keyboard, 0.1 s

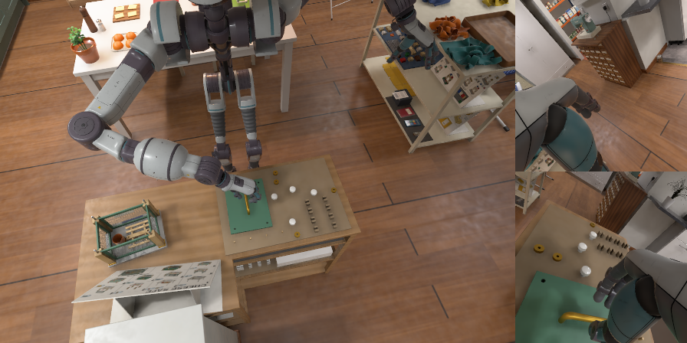R -94 1114 550, 0 100 -1, 99 0 -13, 30, tips 21 33 153, 33 83 154, 9 84 154. L 572 800 979, 1 100 0, -96 1 27, 119, tips 22 14 152, 30 -130 154, 6 -130 154. Base. Camera 1210, -3 86 52, 100 4 0

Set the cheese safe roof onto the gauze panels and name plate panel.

R> f11 x1
